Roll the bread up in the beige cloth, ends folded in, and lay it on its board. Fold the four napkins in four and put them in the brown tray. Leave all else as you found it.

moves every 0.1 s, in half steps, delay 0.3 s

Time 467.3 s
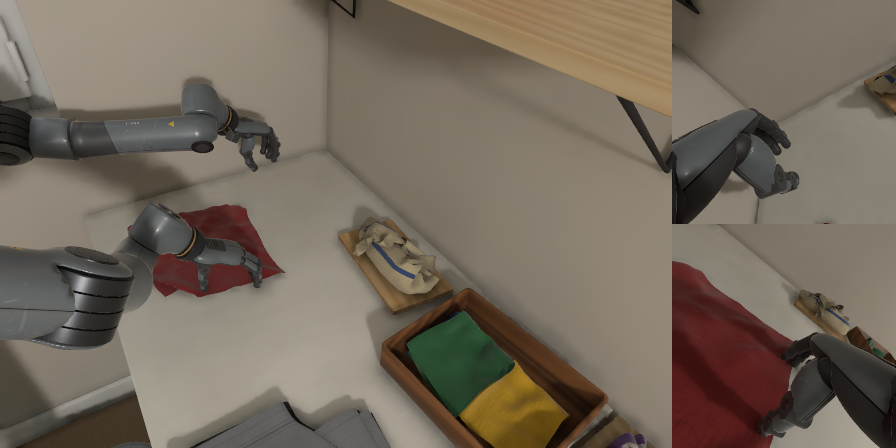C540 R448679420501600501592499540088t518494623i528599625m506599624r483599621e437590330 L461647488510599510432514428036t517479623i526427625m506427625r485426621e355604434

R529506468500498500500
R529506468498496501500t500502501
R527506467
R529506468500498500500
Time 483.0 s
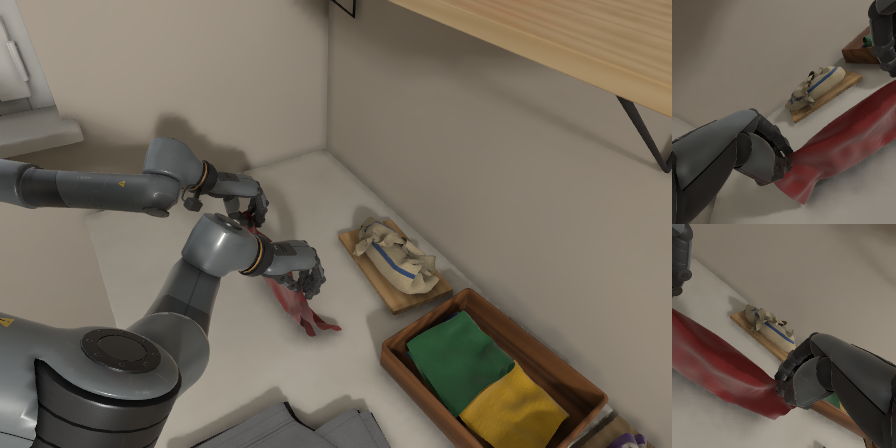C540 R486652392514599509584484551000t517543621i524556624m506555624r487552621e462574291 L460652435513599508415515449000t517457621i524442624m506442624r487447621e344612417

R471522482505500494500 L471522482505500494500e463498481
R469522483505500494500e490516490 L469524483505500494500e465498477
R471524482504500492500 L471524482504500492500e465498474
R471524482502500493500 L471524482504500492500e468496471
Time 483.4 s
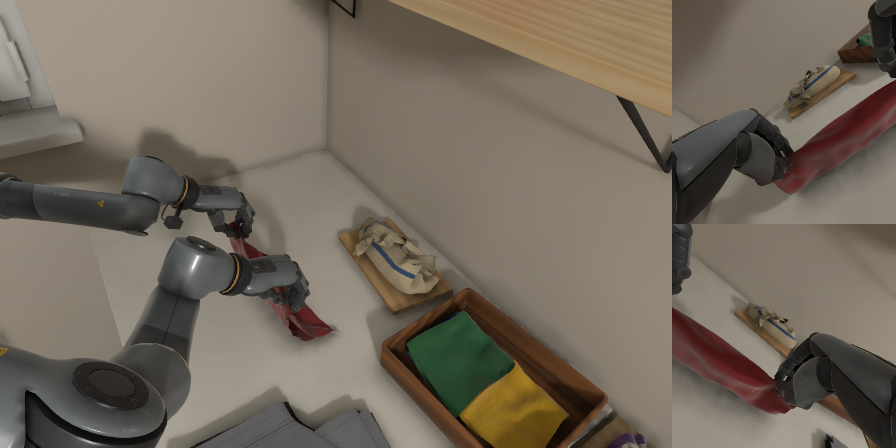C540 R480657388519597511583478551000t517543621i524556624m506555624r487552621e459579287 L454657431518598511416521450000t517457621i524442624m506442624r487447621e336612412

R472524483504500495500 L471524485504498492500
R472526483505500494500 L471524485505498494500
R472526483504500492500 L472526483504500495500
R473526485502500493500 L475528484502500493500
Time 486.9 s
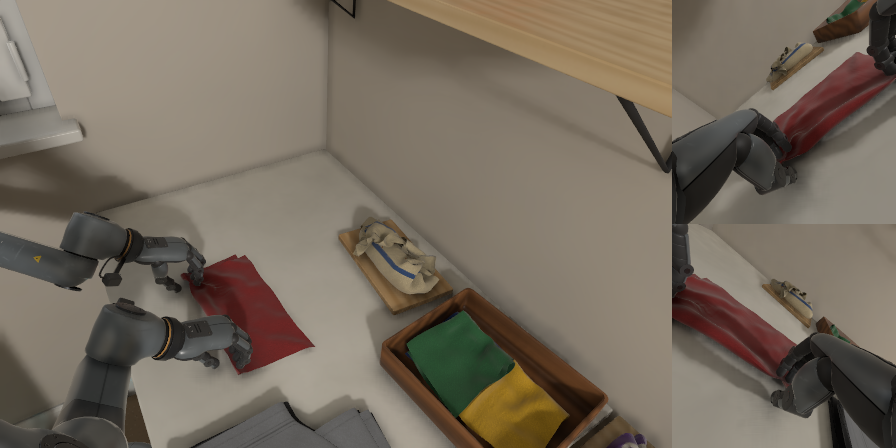C540 R454678372511599507585487551022t517528624i525566625m506566625r486566621e449590279 L427677415511599506415513449023t517473623i525433625m506433624r486433621e315607396

R484502489496500505500i500502500 L486502491
R488500494 L490500493
R492494496 L492494496
R495484496t500497500i500502500m500502500r500502500 L495488496t500502500i500497500m500497500r500497500
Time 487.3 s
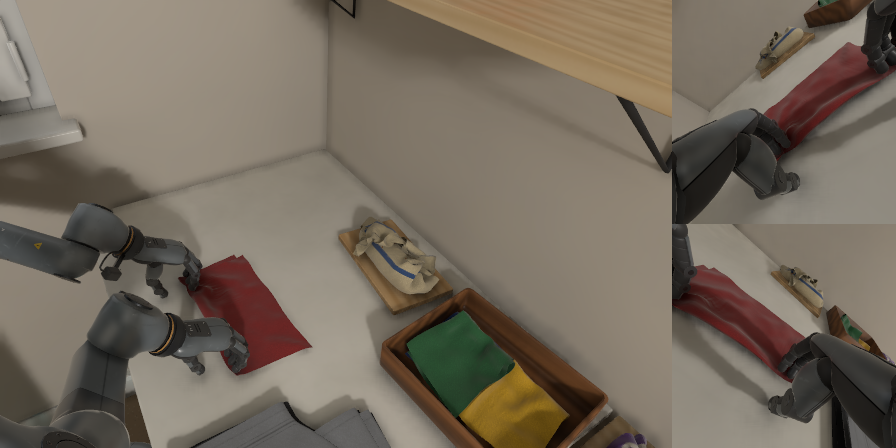C540 R450678370501600500586499551039t517519623i526574625m506575625r485575621e451589279 L423678412501600500414500449040t516481623i526425625m506425624r485425621e315607400

R499470498500500497500i500503500m500503500 L499472498502500499500
R504456502502500496500i500502500e515482493 L502456503503500498500t500502500
R510448507502500496500t500496500i500504500m500504500r500503500e519476495 L510448507502500496500t500504500i500497500m500497500r500497500
R513448510502500496500i500503500r500503500e515478496 L514450509
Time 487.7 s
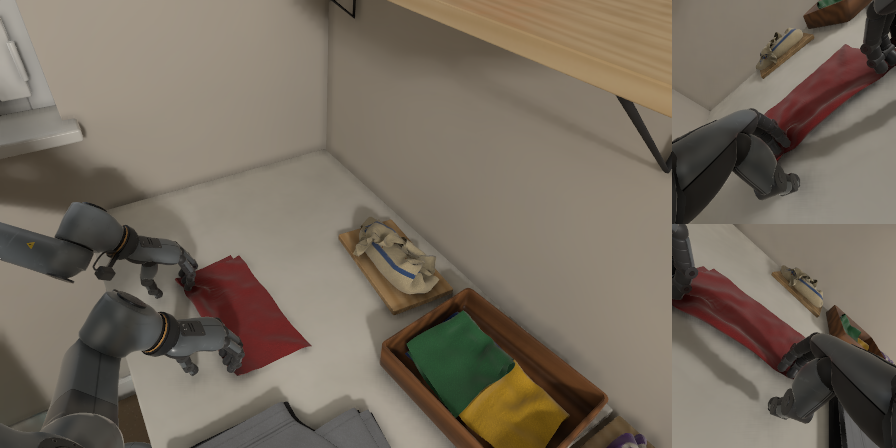C540 R448676369500600500586500551042t517518623i526576625m506576625r485576621e450588278 L421676411501600500414501449042t516483623i526424625m506424625r485424621e313606399

R510466507m500502500 L510468507502500499500
L504490502r500499500
L500498500
hold
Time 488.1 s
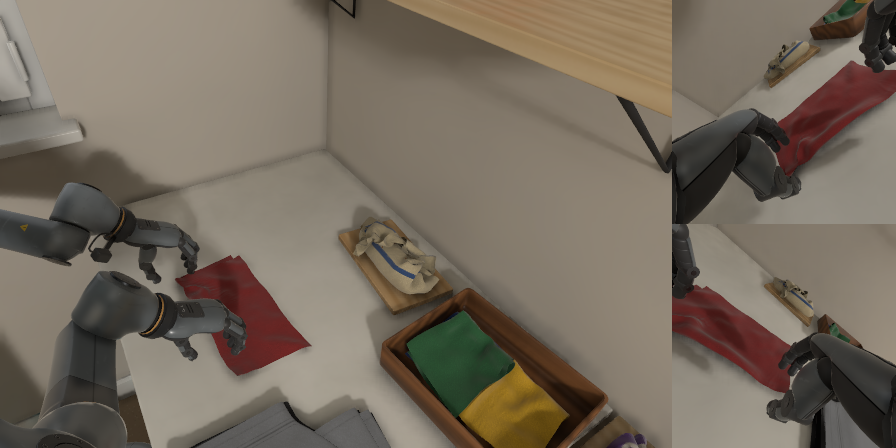C540 R451665370504600502586496551049t516514623i527580625m506580625r484579621e454584276 L424665413503600501414503449049t516486623i527421625m506421625r485421621e312605400

R501500502500498500500 L502498503t501498500r500501500
R503498508500488500500 L516492521502494499500t501494500i500503500m500501500
R504496515500476500500 L529484538502488496500t500497500i500502500m500502500r500502500
R505494516500470500500 L537480545502486496500t500496500i500502500r500502500
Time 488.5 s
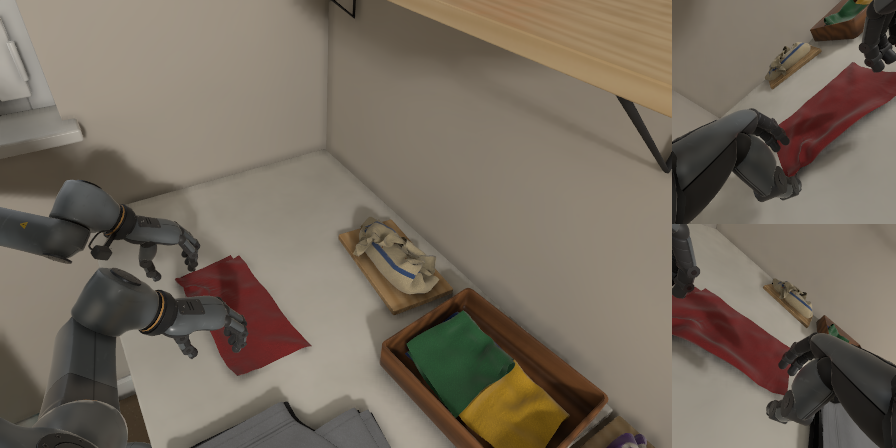C540 R451665370504600502586496551050t516513623i527580625m506580625r484580621e454584276 L424665413503600502414504449050t516487623i527420625m506420625r484420621e312605400

R505494516501468502500 L536478548503486498500t500491499i500505499m500504499r500503500
R505494516501468502500e518474504 L535478546503486498500t500499500i500501500m500501500
R503494518500470500500e518474507 L535478546503486498500t500495500i500504500m500502500r500503500
R505494519502470499500e515476506 L536478548502486496500t500502501i500501501
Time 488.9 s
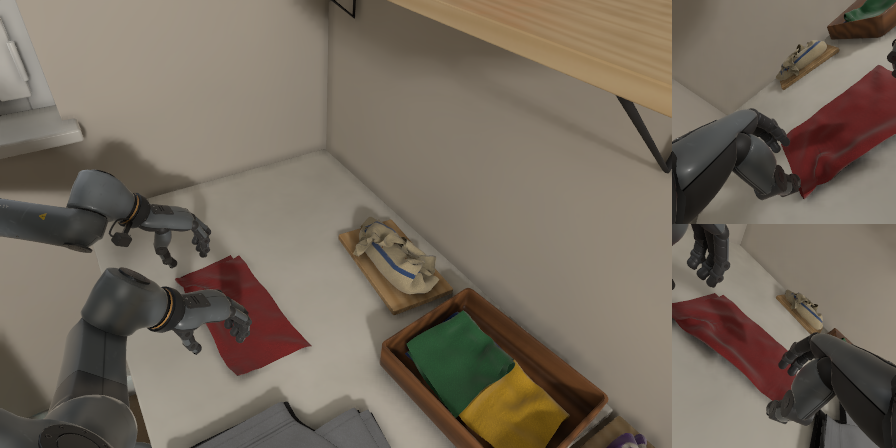C540 R451664373504600502575496566050t516513623i527580625m506580625r484580621e456581276 L430661421505600503419506442043t517482623i526423625m506422625r485422621e317608401

R505494519501470502500 L536478548502488496500t500498500i500501500m500501500r500502500
R505494516501470502500 L536482548503488498500t500493499i500504500m500503500
R505494516500470500500 L538480546503490498500t500501500i500501500m500502500r500501500
R505496519500470500500 L535482546503492498500e539506525
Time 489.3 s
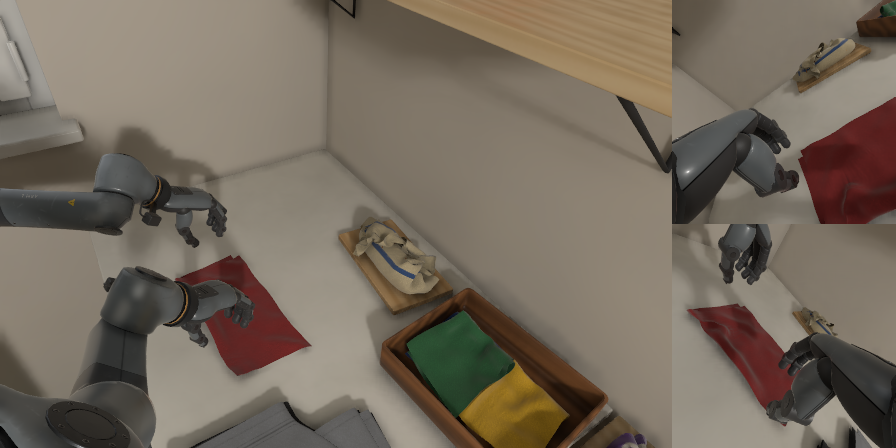C540 R452663377503600504558495582050t516513623i527580625m506580625r484580621e459575277 L438657432507600506426509434037t517478624i526426625m506424624r485425621e326612403

R501496522500468500500r500501500 L535482549503494498500
R503498523500468500500 L536482550503496498500
R501500524500470500500t500499500i500501500m500501500r500501500 L536482548503496498500
R502504526500470500500r500501500 L536482548503496498500t500501500
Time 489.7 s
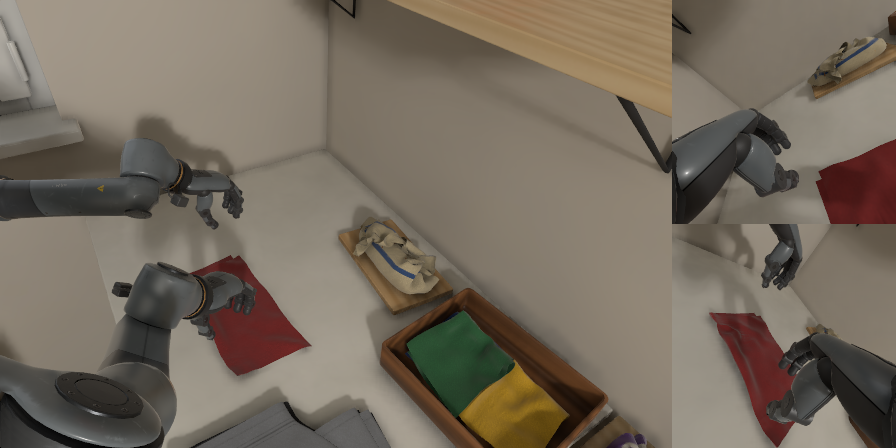C540 R453662381502600504537495593050t516513623i527580625m506580625r484580621e462570280 L446653442508599508431511429035t517478623i526428625m506426624r485426621e335614407

R501504527498470501500t500498500i500502500m500502500r500501500 L536482548503496498500
R501504527498470501500m500501500 L536482548503496498500
R501504527500470500500m500501500r500501500 L535484549503494498500
R501504527500470500500m500501500r500501500 L535484549503494498500
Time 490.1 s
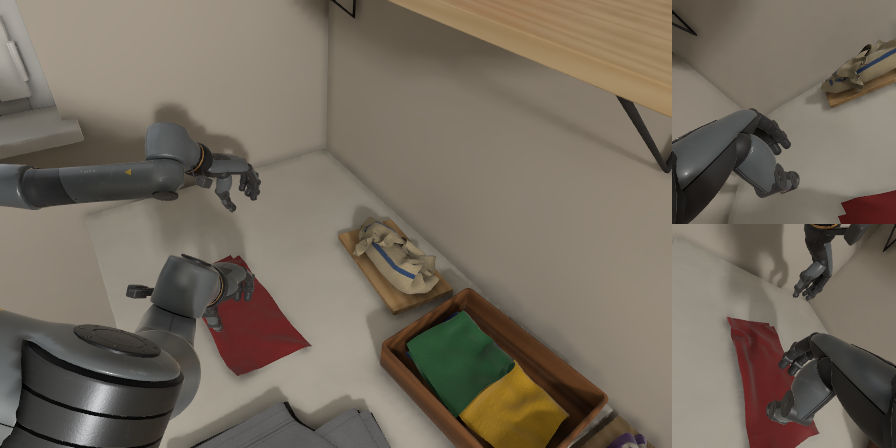C540 R453662387501600504511496599052t516512623i527581625m506581625r484581621e466565288 L455649454509599511433514427036t517480624i526427625m506426624r485426621e347614413

R499504526497470500500t500499500i500501500r500502500 L536482548
R501504527497470500500m500501500 L536482548502496499500
R501504527498470501500t501498500i500502500m500501500 L535482549502494496500
R501506527500470500500i500501500m500501500 L536482548502494496500
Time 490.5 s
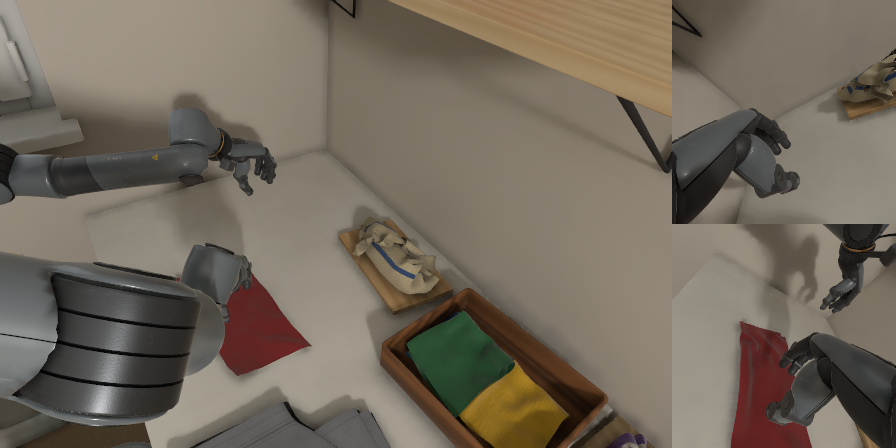C540 R454663392500600504491496600054t516511623i527582625m506582625r484582621e467562296 L462646464510599512436516425037t517480624i526427625m506426624r485426621e354613417

R501510524499470498500t500499500i500501500m500501500r500501500 L536482548503496498500e541482527
R500520520497470500500m500501500 L535482546503496498500e539480528
R499528516498470501500 L535482549503494498500
R500540510500472500500 L536482548503494498500
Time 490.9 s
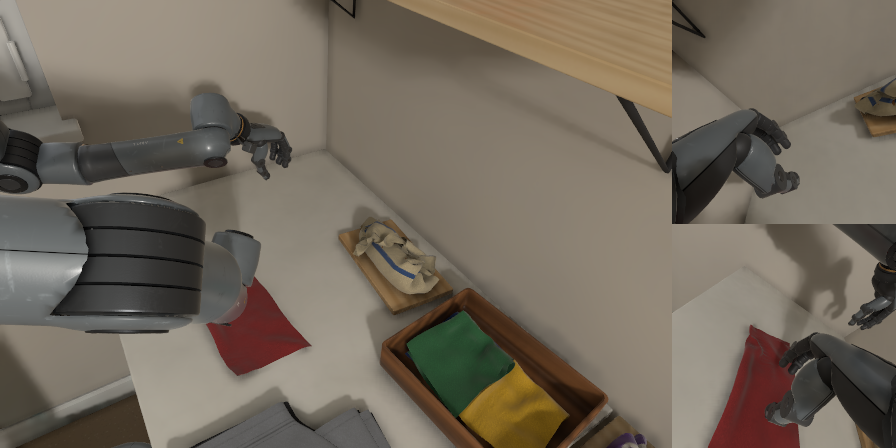C540 R454665398499600503468497595057t517510624i527583625m506583625r484583621e467557308 L470642474511598514439518423037t517480624i526427625m506426624r485426621e363610422

R501548504499476498500 L534482545503496498500
R500534500499486498500 L519490525
L506496508
hold
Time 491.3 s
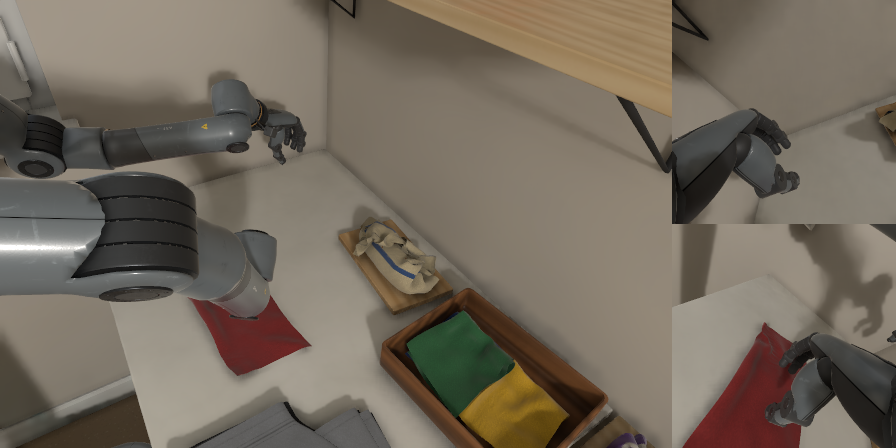C540 R454672401499600501448498586058t517510624i527584625m506584625r484584621e463560319 L478638485512598516442520421037t517480624i526427625m506426624r485426621e373605427

hold
hold
hold
hold
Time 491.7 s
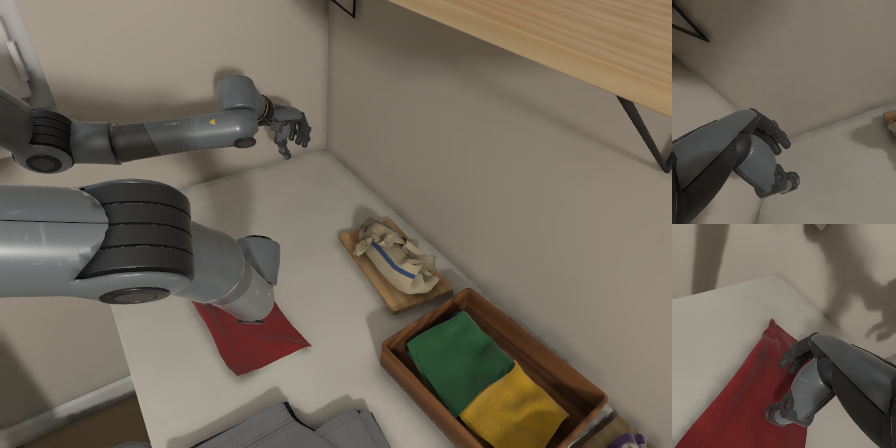C540 R454675401499600501445499583058t517510624i527584625m506584625r484584621e460564322 L480637487512598517443521421037t517480624i526427625m506426624r485426621e376603429

L500502500
hold
hold
hold
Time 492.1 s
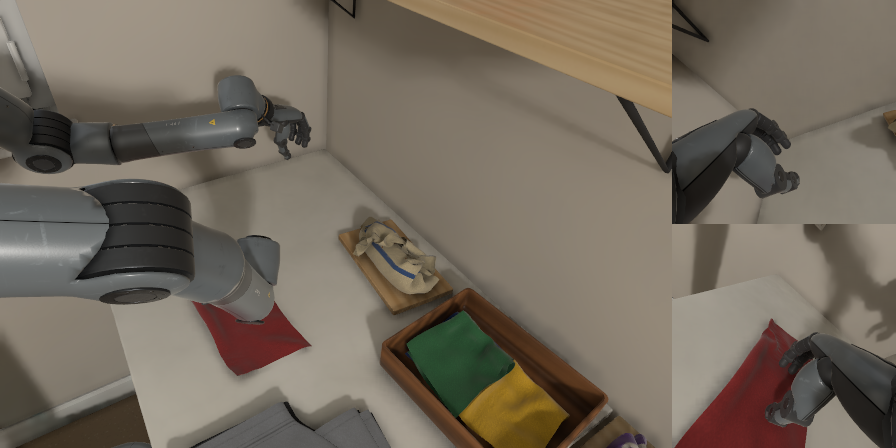C540 R454675401499600501445499584058t517510624i527584625m506584625r484584621e460564322 L480637487512598517443521421037t517480624i526427625m506426624r485426621e376603429

R500502500
R498514501
R496526501500498500500
R496522501
R500512500
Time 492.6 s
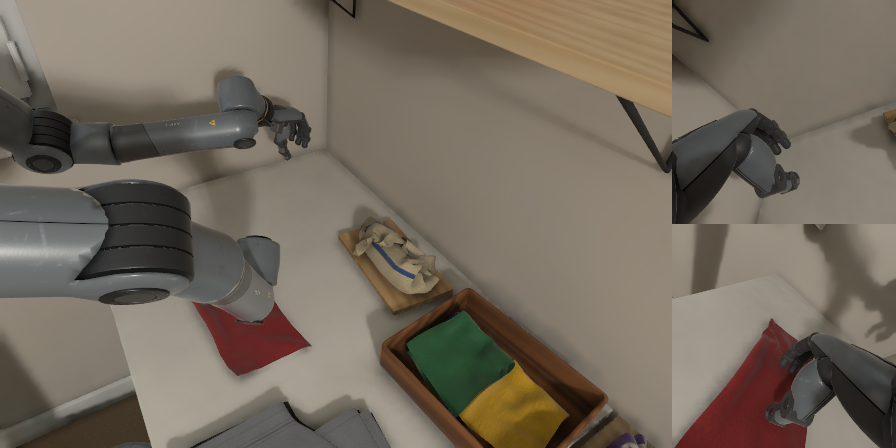C540 R454676401499600501445499584058t517510624i527584625m506584625r484584621e460564322 L480638487512598517443521421037t517480624i526427625m506426624r485426621e376603429

R500506500
R500508500
hold
hold
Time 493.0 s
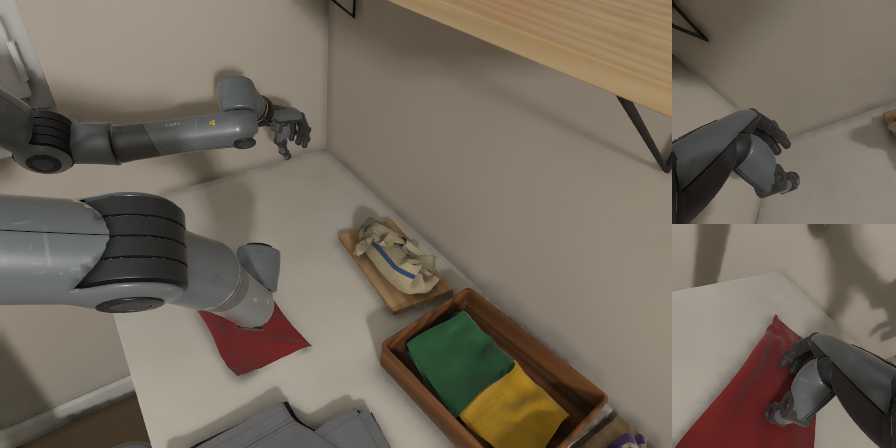C540 R453679401499600501444499583058t517509623i527584625m506584625r484584621e458568323 L480638487512598517443521421037t517480624i526427625m506426624r485426621e376603429

R502506499m500501500
Rt500503500i500498500m500498500r500498500
Rt500507500i500496500r501494500
R499506498501500502500t501513500i499493500m500497500
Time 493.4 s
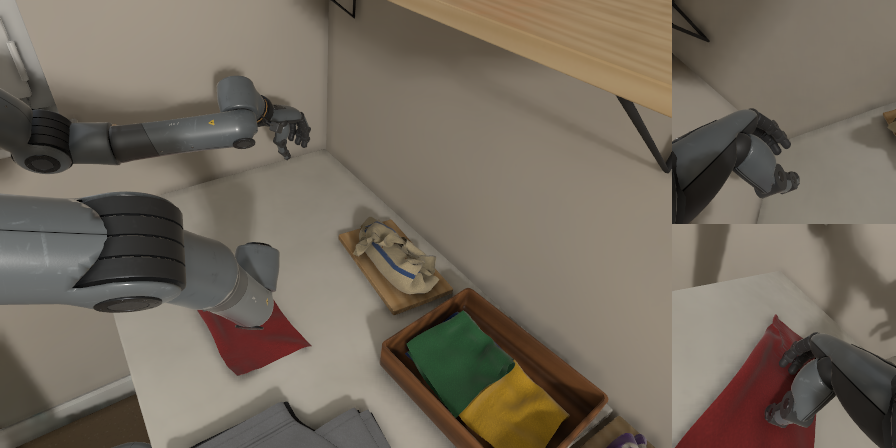C540 R453679401500600501444499583058t517509623i527584625m506583624r484584621e458568323 L480637487512598517443521421037t517480624i526427625m506426624r485426621e376603429

Rt501518498i499491499m500495499r500495500
R499506498t501517498i499492499m500495499r500496500
R500506500t501514498i499492499m500494499r500495500
Rt501509499i499493500m500494500r501494500 L500500500
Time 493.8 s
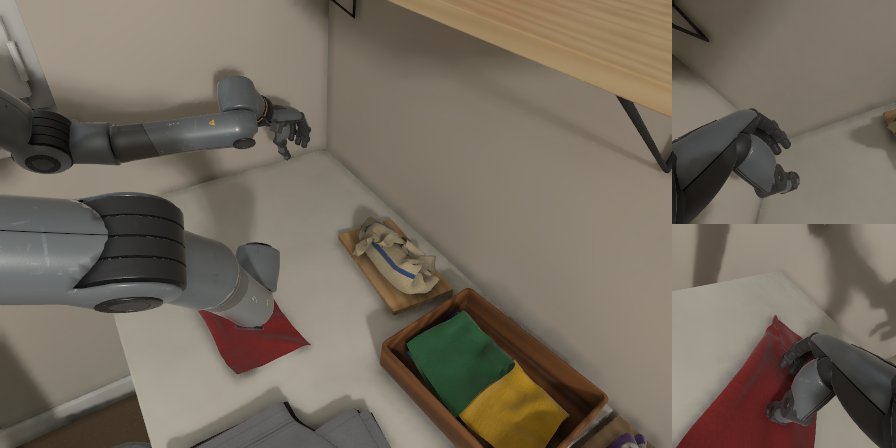C540 R453679401499600501445499583049t516515623i526579625m506581624r485579621e458568323 L480637487512598517443521421037t517480624i526427625m506426624r485426621e376603429

Rt501506499i500494500m500494500r501494500
R500506497t500505499i500495499m500494500r501494500
R500506497t500502500i500496500r500495500
Rt500502500i500496500m500496500r500496500
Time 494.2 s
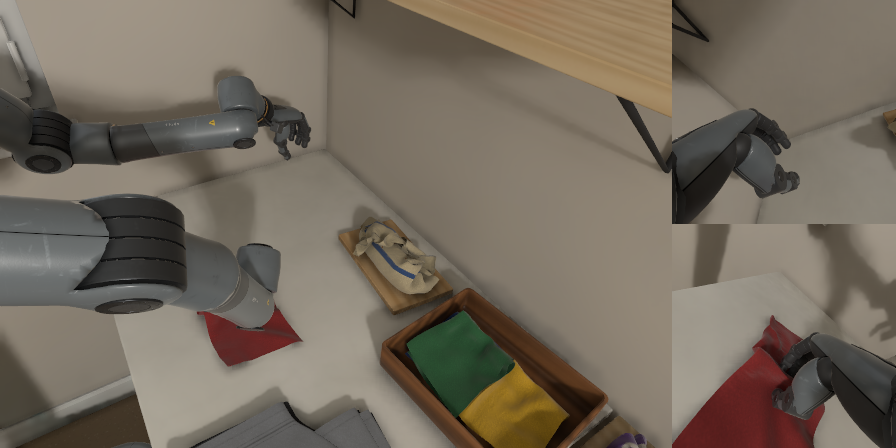C540 R453680401499600501444498583024t518531621i526569624m506574623r485572621e458569323 L480637487512598517443521421037t517480624i526427625m506426624r485426621e376603428

R502506499500500500500t500502500r500496500
Rt500504499i500496499m500497500
R500508497500500500500t500505499i500496499m500496500r500497500
Rt500505499i500495499
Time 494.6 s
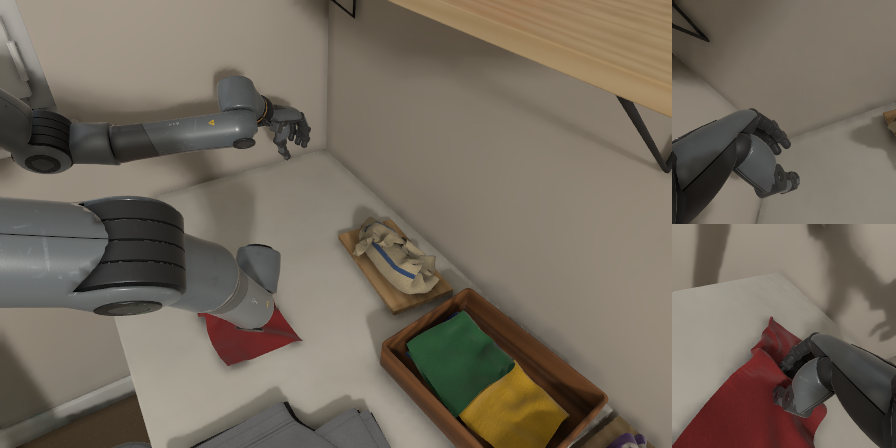C540 R453680401499600502444498583016t518534621i525565623m506568623r486566621e458569323 L480637487512598517443521421037t517480624i526427625m506426624r485426621e376603428

R500506497500500500500t500505499r500498500
Ri500496500m500498500r500498500
R500506497500500500500t500504499i500497500m500497500r500497500
Ri500497500
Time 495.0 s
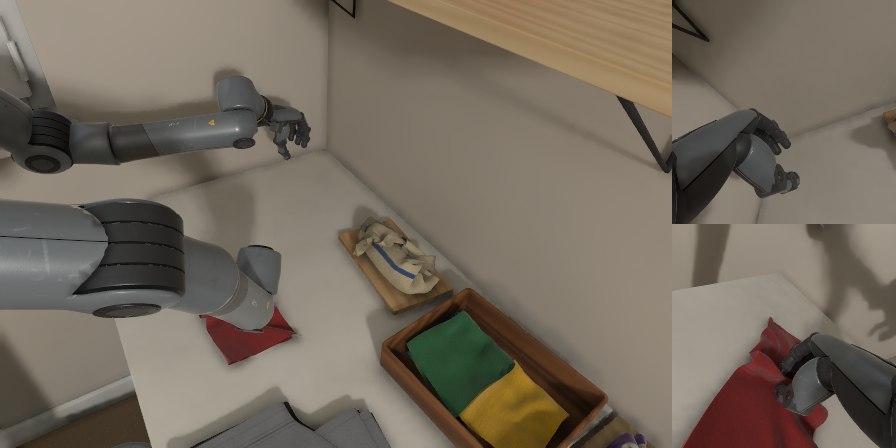C540 R453680402498600502444497583008t518538620i525561622m506564623r486563621e458569322 L480637487512598517443521421037t517480624i526427625m506426624r485426621e376603428

R502508496500500500500t501503500i500497500m500498500r500498500
Rt501503500m500498500r500498500
R502508496500500500500m500498500r500498500
Rt500504499i500496499m500497500r500498500
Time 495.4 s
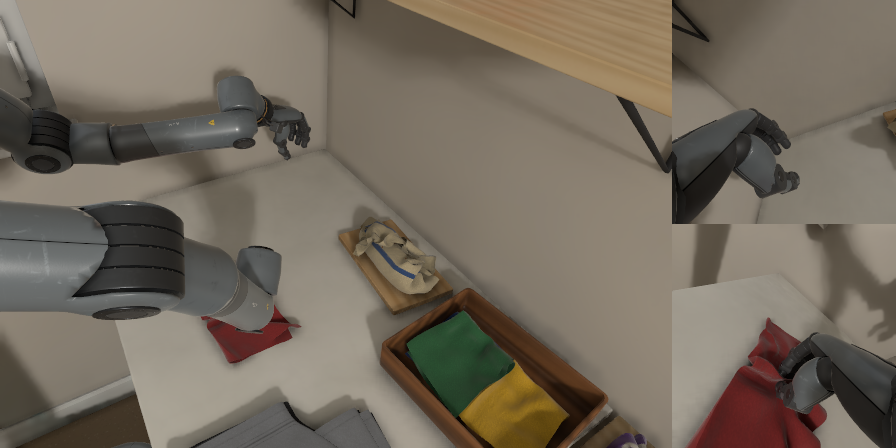C540 R453680402498600503444496583001t518542620i525558623m506561623r486560621e458570322 L480637487512598517443521421037t517480624i526427625m506426624r485426621e376603428

R500508497500500500500t500505499r500498500
Ri500495499r500498500
R500506497m500497500
Rr500498500
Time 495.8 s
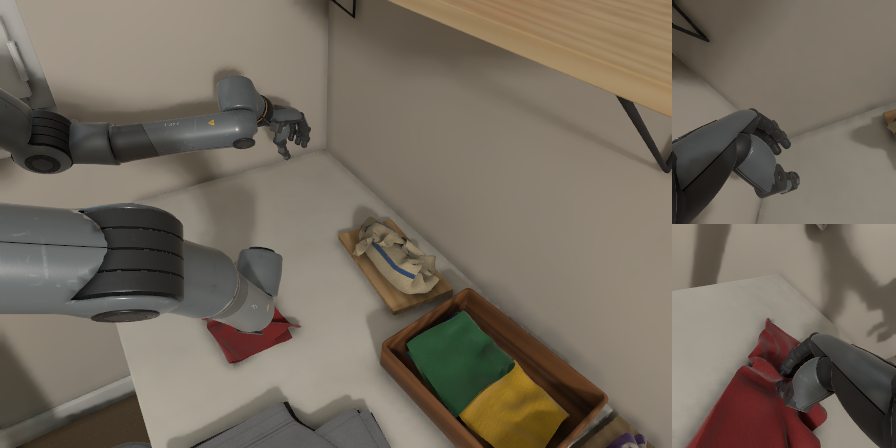C540 R453680402497600504444496583000t518542620i525558623m506560623r486558621e458570322 L480637487512598517443521421037t517480624i526427625m506426624r485426621e376603428

Rt501506498i500494498m500496499
hold
Rt501507498r500499500
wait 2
R500484497t501511496i499491498m500495499
R500462497t501511495i499491497m500495498
R503448500t501512495i499490497m500494498r500499500
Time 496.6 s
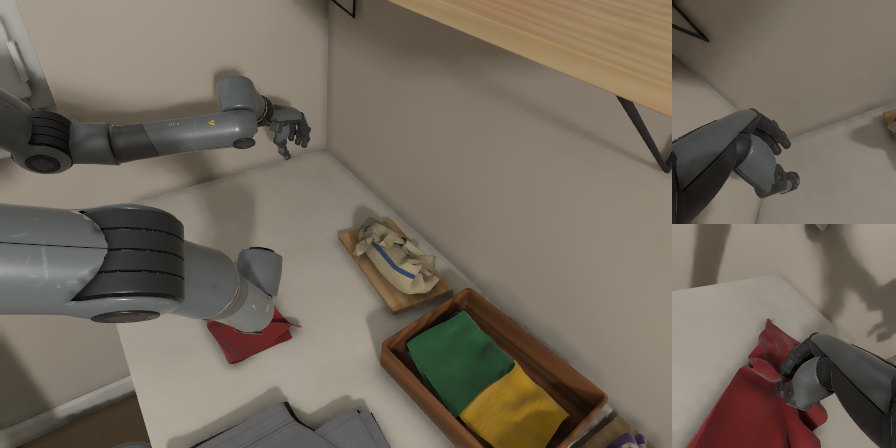C540 R453680402497600504444495583000t518542621i524558623m506559624r487555621e458570321 L480637487512598517443521421037t517480624i526427625m506426624r485426621e376603428

R498446501t501513495i499490496r500498500
R498444501
R500446500
R500446500t502514494
